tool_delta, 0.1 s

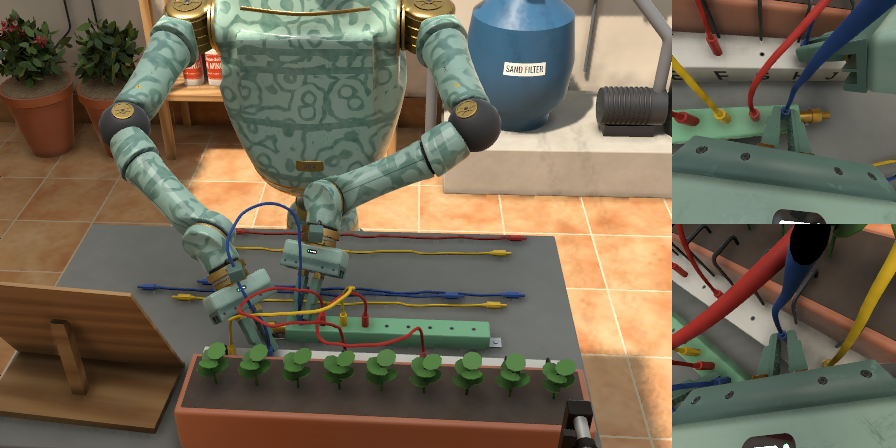R -148 934 984, 44 72 -54, -78 1 -63, 11. L -91 941 1081, -25 71 -66, -94 0 35, 11. Base. Camera 993, -2 57 82, 100 3 0

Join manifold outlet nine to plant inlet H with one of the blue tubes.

R500500500500500500513 L500500499500500500513
